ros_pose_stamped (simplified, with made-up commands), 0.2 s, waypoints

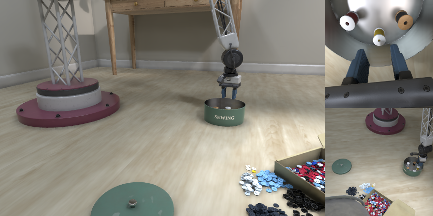R 876 163 110, 0 -2 -100, -98 18 -1, 40. Camera 964 -983 419, -35 88 -32, 93 36 -2
pose: {position: {x: 0.8761, y: 0.1627, z: 0.1101}, orientation: {x: 0.640, y: -0.768, z: 0.007, w: 0.004}}
gripper: {position: 0.0399}

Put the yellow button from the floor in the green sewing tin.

pose: {position: {x: 0.8802, y: 0.1420, z: 0.1511}, orientation: {x: 0.673, y: -0.739, z: 0.022, w: 0.027}}
gripper: {position: 0.0339}
